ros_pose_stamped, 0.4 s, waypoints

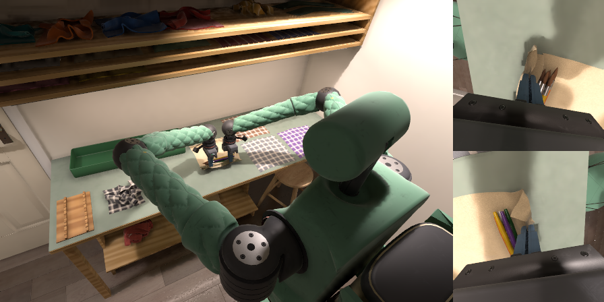R 759 -165 39, -15 1 -99, -98 14 15, 2. L 781 -46 40, -15 2 -99, 98 -14 -15, 2. Base. Camera -78 426 1045, 61 -41 -68, -52 -85 4
right_pose: {position: {x: 0.7592, y: -0.1654, z: 0.0394}, orientation: {x: 0.653, y: -0.754, z: -0.054, w: 0.051}}
right_gripper: {position: 0.0023}
left_pose: {position: {x: 0.7815, y: -0.0465, z: 0.0397}, orientation: {x: -0.754, y: -0.652, z: 0.049, w: 0.055}}
left_gripper: {position: 0.0022}
base: {forward: 0.0000, left: 0.0000, turn_left: 0.000}

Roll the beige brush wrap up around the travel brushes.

right_pose: {position: {x: 0.7765, y: -0.1670, z: 0.0468}, orientation: {x: 0.647, y: -0.749, z: -0.103, w: 0.099}}
right_gripper: {position: 0.0059}
left_pose: {position: {x: 0.7969, y: -0.0468, z: 0.0469}, orientation: {x: -0.748, y: -0.648, z: 0.098, w: 0.105}}
left_gripper: {position: 0.0059}
